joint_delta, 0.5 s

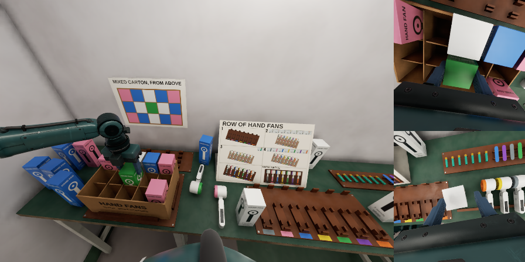R joints 68 84 -71 46 -72 69 -48, 406 -730 193, 41 3 -91, 10 -100 1, 64. L joints 94 64 -103 112 88 -80 48, 415 292 157, 0 0 -100, 0 -100 0, 55. Torso joints 423. Base. Head 5 36. Camera 117 8 580, 81 7 -59, 9 -100 0

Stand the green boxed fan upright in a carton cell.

R504500502500496504502500 L506499487499500508500496 T497 B500500500
